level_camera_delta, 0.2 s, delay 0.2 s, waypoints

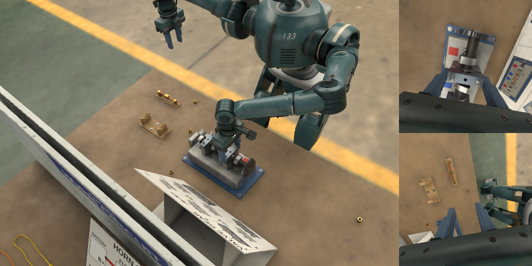R -213 827 1174, 0 100 0, 67 0 74, 40. L -34 1013 759, -1 100 0, -67 -1 -74, 67. Base. Camera 1141, -11 76 64, 99 14 0

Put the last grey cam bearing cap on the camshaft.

R500499500500500500501 L500507500500500500490 B499500500
